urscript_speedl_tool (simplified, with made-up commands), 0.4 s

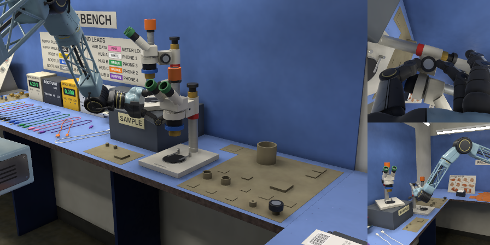R -45 401 1544, 99 12 2, 12 -98 18, 33, tips 0 -30 175, 30 95 176, 0 26 177, -30 94 177. Base. Camera 599, 0 29 96, 100 2 0

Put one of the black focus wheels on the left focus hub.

speedl(in_tool([-0.009, -0.001, 0.010, 0.00, 0.00, 0.00]), a=5)
rq_move(224)
set_thumb([0.000, 0.000, 0.000])
set_index([0.000, 0.000, 0.000])
set_middle([0.000, 0.000, 0.000])
set_ring([0.000, 0.000, 0.000])
set_base([0.000, 0.000, 0.000])
